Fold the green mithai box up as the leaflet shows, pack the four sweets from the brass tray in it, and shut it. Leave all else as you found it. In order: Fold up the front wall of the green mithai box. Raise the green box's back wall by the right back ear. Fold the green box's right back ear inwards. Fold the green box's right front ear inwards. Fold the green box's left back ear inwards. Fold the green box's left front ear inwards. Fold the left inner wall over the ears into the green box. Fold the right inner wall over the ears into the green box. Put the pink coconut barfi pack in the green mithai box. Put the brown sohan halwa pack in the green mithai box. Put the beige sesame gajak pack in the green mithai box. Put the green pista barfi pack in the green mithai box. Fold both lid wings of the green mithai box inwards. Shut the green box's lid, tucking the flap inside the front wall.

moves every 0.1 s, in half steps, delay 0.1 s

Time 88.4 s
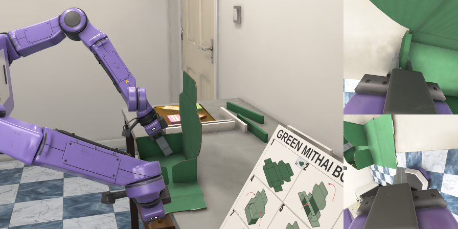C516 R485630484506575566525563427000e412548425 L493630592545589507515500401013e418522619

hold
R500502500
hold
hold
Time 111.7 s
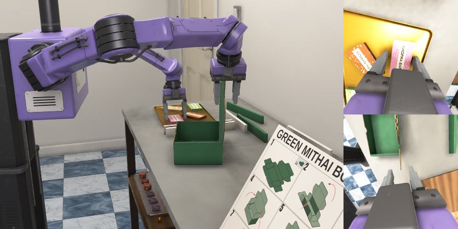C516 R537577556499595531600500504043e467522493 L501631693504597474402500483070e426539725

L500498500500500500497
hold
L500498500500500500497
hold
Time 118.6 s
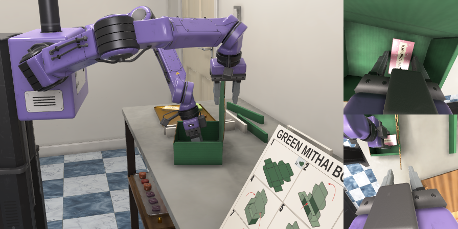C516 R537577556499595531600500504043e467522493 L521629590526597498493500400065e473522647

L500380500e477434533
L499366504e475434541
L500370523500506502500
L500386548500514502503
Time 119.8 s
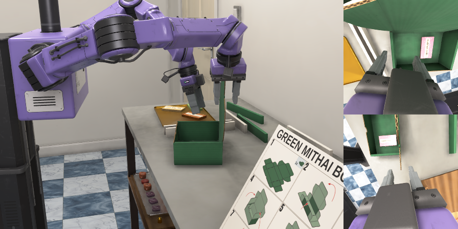C516 R537577556499595531600500504043e467522493 L522602628525596492468500405072e460510689

L499514640502524500500e444542607
L499514640502524500500
L501512641502524500500
L501512641500522500504
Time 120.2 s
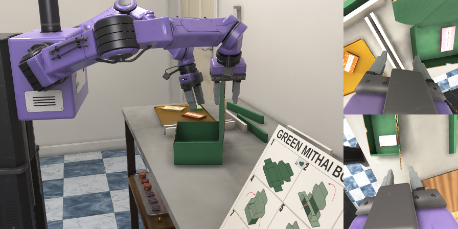C516 R537577556499595531600500504043e467522493 L522604649524596489456500410072e450517705

L501510643500522500500e434550574
L501508643500524500504e434548566
L499508642502524500500e438550557
L501506643502524500500e445546546
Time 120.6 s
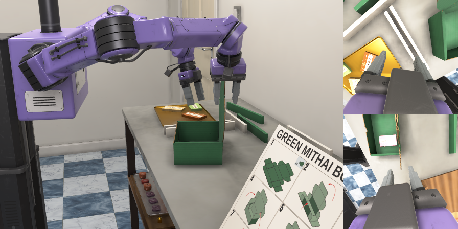C516 R537577556499595531600500504043e467522493 L522605672522596485445500416078e440524716

L499506640502524500500e451542537
L500504638500524500500e460536529
L500504632500522500500e470530521
L501502620500520500503e478524515
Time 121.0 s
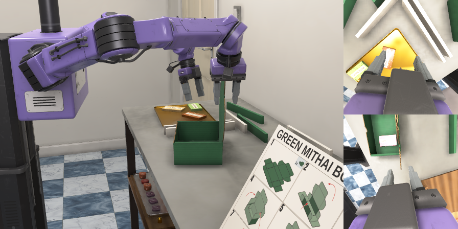C516 R537577556499595531600500504043e467522493 L522606690520596483436500423078e434529721

L499502584502514500500e487516509
hold
L499500518
hold
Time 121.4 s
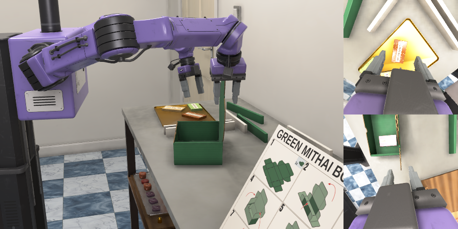C516 R537577556499595531600500504043e467521493 L522607703519597482430500428081e431532723

hold
hold
hold
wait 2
L500534500500500500497
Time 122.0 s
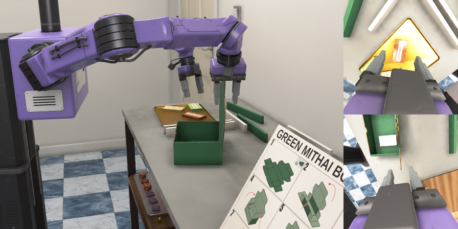C516 R537577556499595531600500504043e467521493 L522606704519597482430500428081e431532723

L498568501
L497596503
L497598503500498500497
L500588502
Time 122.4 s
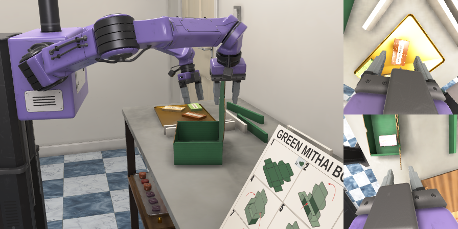C516 R537577556499595531600500504043e467521493 L522618704518597482430500428075e434535722

L498574501500500500497
L498556500
L500542500
L500528500
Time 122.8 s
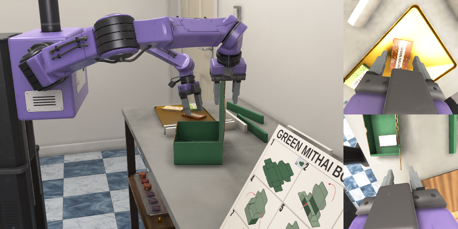C516 R537577556499595531600500504043e467521493 L522628704518597482430500428072e437537721

hold
hold
hold
hold
L500500500500500500497
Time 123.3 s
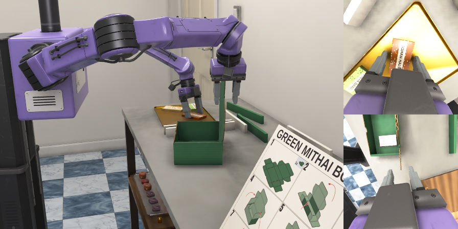C516 R537577556499595531600500504043e467521493 L522630704518597482430500428072e438538720

hold
L500498500500500500497
hold
L500498500500500500497
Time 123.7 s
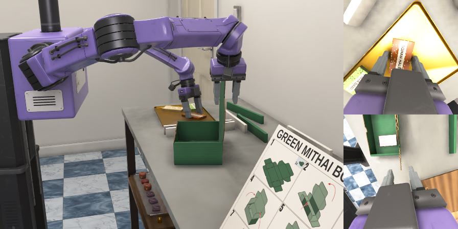C516 R537577556499595531600500504043e467521493 L522630704518597482430500428066e438538720

hold
L500500500500500500497
hold
L500500500500500500497
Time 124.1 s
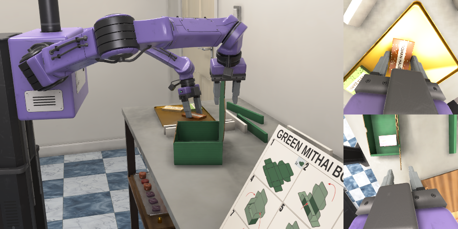C516 R537577556499595531600500504043e467521493 L522630704518597482430500428060e438538720

hold
L500500500500500500497
hold
L500500500500500500497
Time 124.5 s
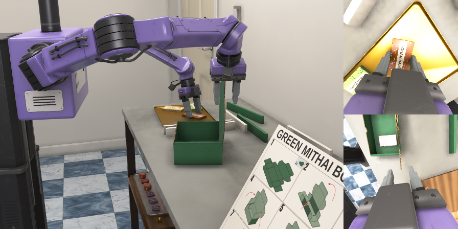C516 R537577556499595531600500504043e467521493 L522630704518597482430500428054e438538720

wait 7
L500462500e482494508
L499426496500496500500
L499396473500490498500
L495392445500482500500
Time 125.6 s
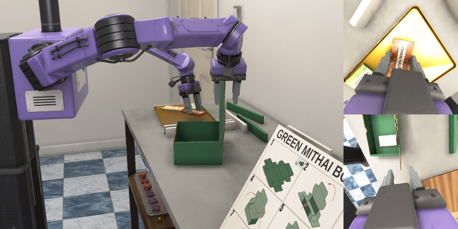C516 R537577556499595531600500504043e467521493 L522622704519597483432500427054e435536722

L494410410500476500500
L494436385500472500500
L493460366500472500500e521460481
L492474360500472500500e536460472
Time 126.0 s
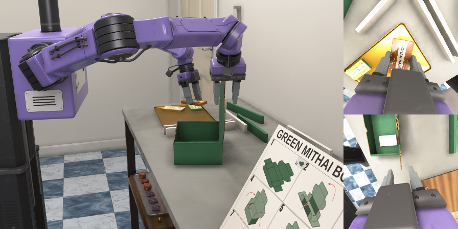C516 R537577556499595531600500504043e467521493 L521610688521597486442501418054e434529721

L491482355498472500500e547456462
L492486353498470500500e558452451
L492488353498470500500e565448438
L492490353498470500500e570448427
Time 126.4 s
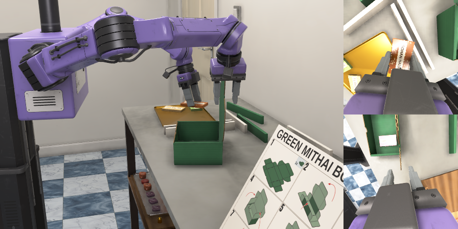C516 R537577556499595531600500504043e467521493 L520608666524597489456501410054e443522714

L494490354500472500500e571448415
L496492353500472500500e572450403
L498492353498472500500e571454392
L500494354498470500500e569460383
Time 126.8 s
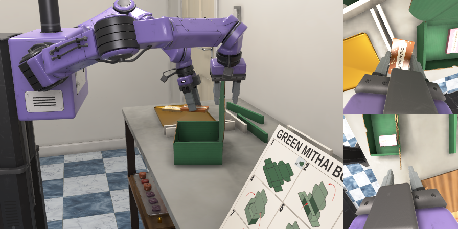C516 R537577556499595531600500504043e467522493 L520606646525597493468501405054e451516704

L504496354498470500500e565470376
L508498354498472500500e560480371
L511502360498474500500e551490373
L511502375498476500500e540498384
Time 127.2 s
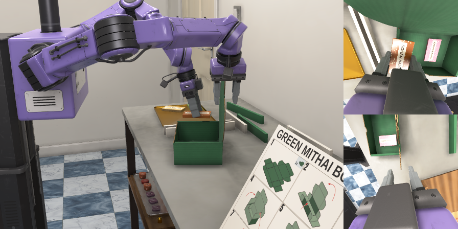C516 R537577556499595531600500504043e467522493 L521606620526597497485501401054e464510680

L508502411
hold
hold
hold
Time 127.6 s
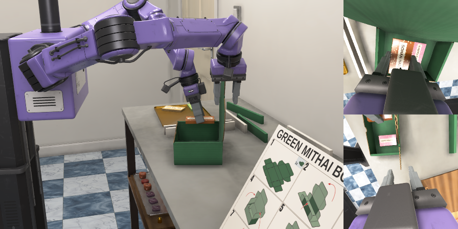C516 R537577555499595531600500504043e467522493 L522606609526597498492500400054e467510669

hold
hold
L502532500
L502564500
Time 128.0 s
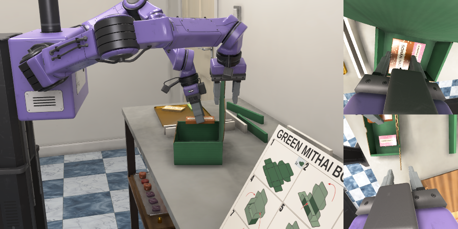C516 R537577556499595531600500505043e467522493 L522606609526597498492500400054e467510669

L500590500
L500598500e529552476
L498590500
L498578500
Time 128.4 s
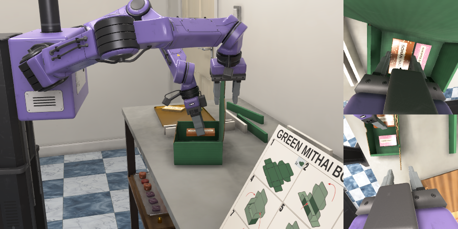C516 R537577556499595531600500504043e467522493 L523621609526597498492500400054e471517666

L498560500
L498544500
L500526500
L500514500500500500511
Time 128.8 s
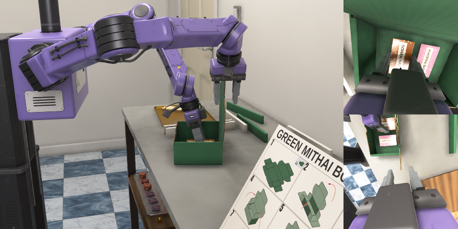C516 R537577556499595531600500504043e467522493 L523630609526597498492500400054e473522663

hold
hold
hold
L500492500
L500456500
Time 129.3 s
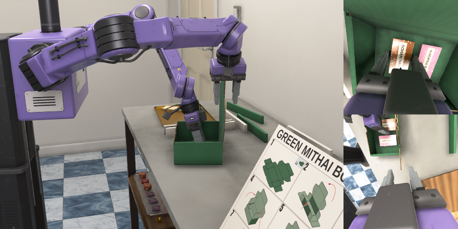C516 R537577556499595531600500504043e467522493 L523630609526597498492500400065e473522663

L500412500e479454526
L500378500e469438533
L499364506e463434540
L493372527500504500500e457438555
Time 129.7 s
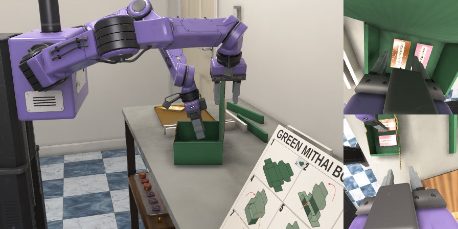C516 R537577556499595531600500505043e467522493 L523618609526596498492500400065e471516666

L490388555500506500503e452448575
L484424589500510502500e449466596
L479458616501512502500e445484610
L476486634501512502500e443502618
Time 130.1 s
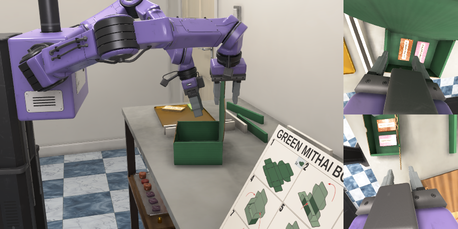C516 R537577555499595531600500505043e467522493 L521601620526596497488500401068e462507681

L475502640502512500500e439514619
L474512642500512500500
L474516642500512500503
L474516644500512500500e419540609
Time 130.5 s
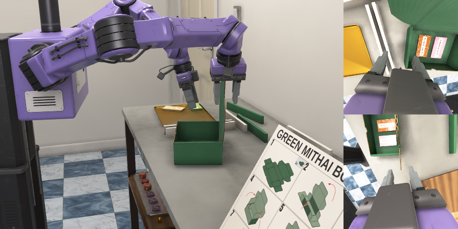C516 R537577556499595531600500505043e467522493 L517601642526596495481500402070e452510699

L474516644502512500503e414546602
L472516643501512502500e409554597
L474514644502512500500e406560587
L474514644502512500500e402566578
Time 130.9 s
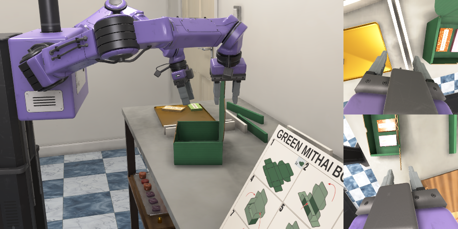C516 R537577556499595531600500505043e467522493 L514603662526596493476500403073e441515711

L474512644502512500500e402574568
L474512644502512500500
L474510644501512502504
L474510644500512502500
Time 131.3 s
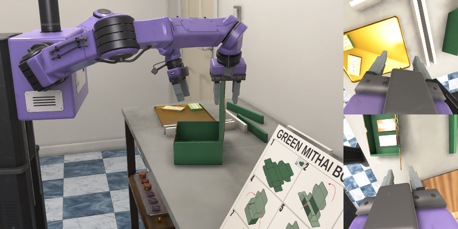C516 R537577556499595531600500505043e467522493 L509605686525596492468500405077e422529725

L473508646500510500500
L473506646502510500500
L473506646502512500500
L474506644502512500500
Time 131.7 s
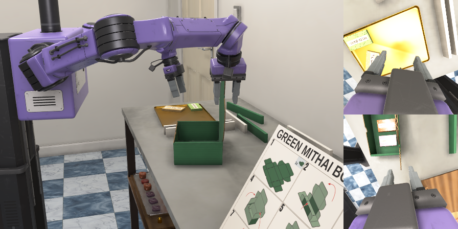C516 R537577556499595531600500505043e467522493 L505606709525596490463500407077e410543729

L474506644501512502503
L476504636501510502500
L477504624501510502500
L484502589502506500500
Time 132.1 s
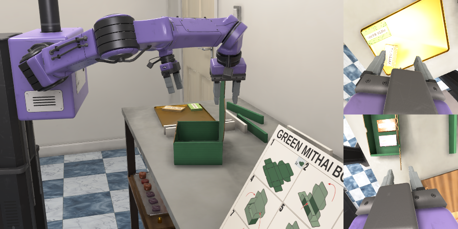C516 R537577556499595531600500504043e467522493 L502606729523597488457499410080e405550729

hold
L496498524
L498498508
hold
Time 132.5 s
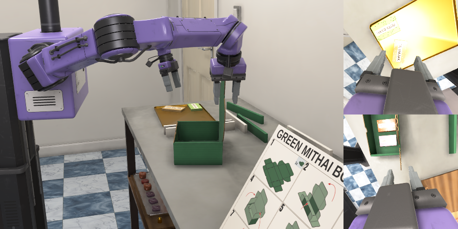C516 R537577556499595531600500504043e467522493 L500606736523597488455500411080e405551729

hold
L500534502500496500497
L498568501500494500500
L498594501500492500500
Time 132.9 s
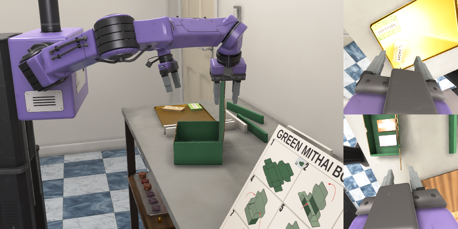C516 R537577556499595531600500504043e467522493 L500609736523597489456500410080e405551729

L498600501
L498588501
L498574500500498500497
L498556500
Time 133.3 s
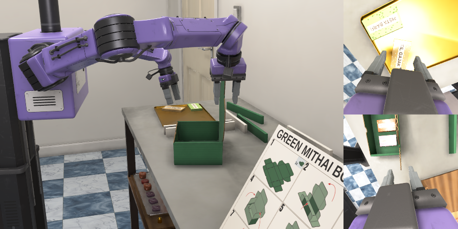C516 R537577556499595531600500504043e467522493 L500625736523597489459500409074e408547729

L500542500500500500497
L500528500500500498500
hold
hold
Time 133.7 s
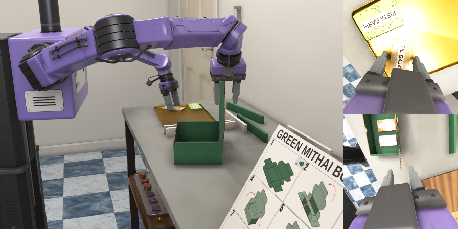C516 R537577556499595531600500504043e467522493 L500630736524597489459500409071e411543729

hold
hold
L500498500500500500497
hold
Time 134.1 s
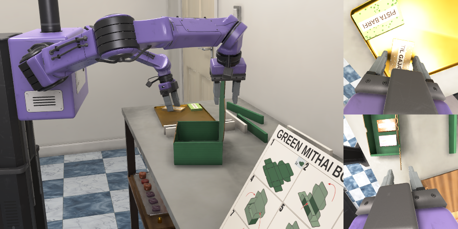C516 R537577556499595531600500504043e467522493 L500630736524596490459500409068e411544729

L500498500500500500497
L500500500
L500500500500500500497
hold
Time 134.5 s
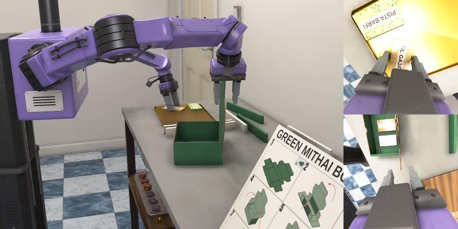C516 R537577556499595531600500504043e467522493 L500630736524596490459500409062e411544729

L500500500500500500497
hold
L500500500500500500497
hold
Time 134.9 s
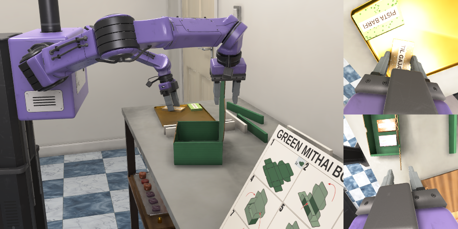C516 R537577556499595531600500504043e467522493 L500630736524596490459500409056e411544729

L500500500500500500497
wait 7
L500460500
L500424494500498500500
L504398468500496500500
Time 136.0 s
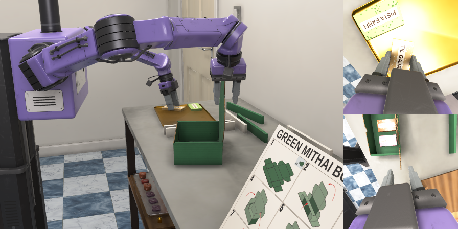C516 R537577556499595531600500504043e467522493 L500628736524597489459500409055e410544729

L507398434500494500500
L513416400502492500500
L517440376502490500500
L519462360502490500500
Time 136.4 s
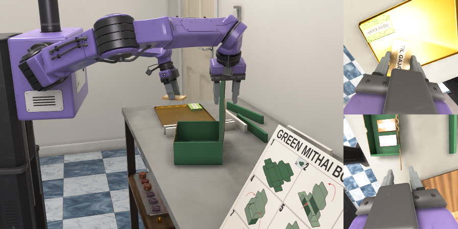C516 R537577556499595531600500505043e467522493 L502613724524597491463500407055e405551729

L519476352500490500500
L519482350498490500500
L518486348498490500500
L518490348498492500500
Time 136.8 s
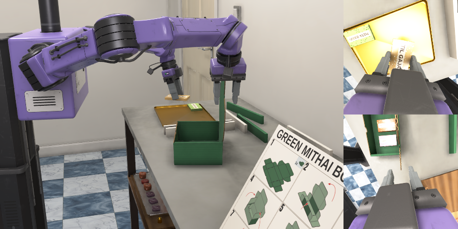C516 R537577556499595531600500504043e467522493 L505609701525597493469501405055e412539728

L519492346498492500500
L519494346498492501500e603406452
L519494346498490501500e608416441
L519494344498490501500e608426431
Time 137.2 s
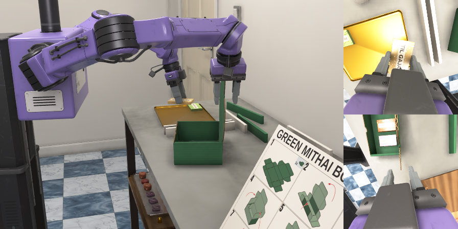C516 R537577556499595531600500504043e467522493 L508608678525597494473501404055e428524722

L517494343498492500500
L519494344498492500500
L519494344498492500500e602448398
L519494344498490500500e596458390
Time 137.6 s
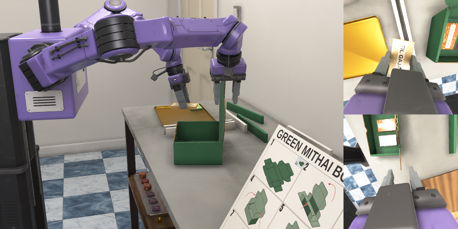C516 R537577556499595531600500504043e467522493 L511607655525597496478501402055e444513708

L519496344498490500500e589466386
L521496344498490500500e582474380
L521496344498492500500e575482377
L521498344498492500500e567492373
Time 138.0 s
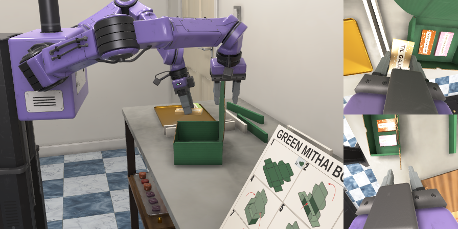C516 R537577556499595531600500504043e467522493 L515606631525597497484501401055e458509690

L521498344498492500500e558500370
L523500345498490500500e550508368
L522500347498490500500e544516369
L523502353498490500500e536524375
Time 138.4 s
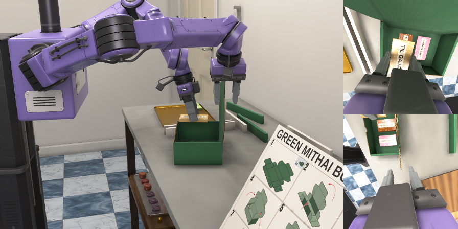C516 R537577556499595531600500504043e467522493 L518606608525597498489501401055e466509670

L521502367e526526389
L514502404498496500500e516522421
hold
hold
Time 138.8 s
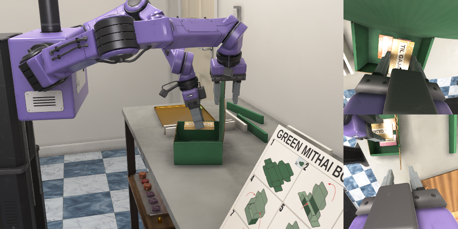C516 R537577555499595531600500504043e467522493 L521606592525597499492501400055e470512657

hold
hold
hold
L500528498
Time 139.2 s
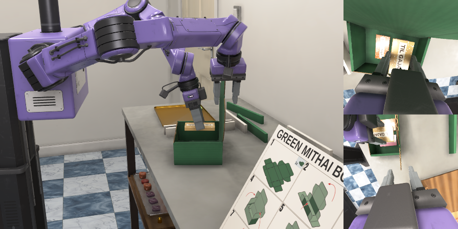C516 R537577556499595531600500505043e467522493 L521606590525597498492500400055e470513655

L500558500
L500582500e517540482
L500590500e519548482
L500580500
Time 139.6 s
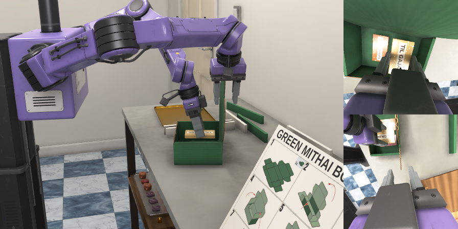C516 R537577556499595531600500504043e467522493 L521617590525597498492500400055e472518652

L500564500
L500548500
L498536500
L498524500
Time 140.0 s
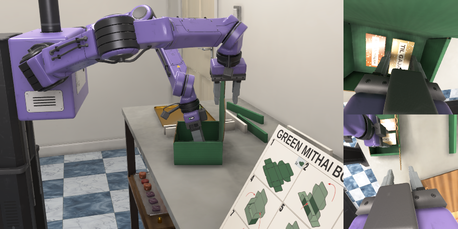C516 R537577556499595531600500504043e467522493 L521625590525597498492500400055e474522651

L498514501500500500511
L500504500
hold
hold
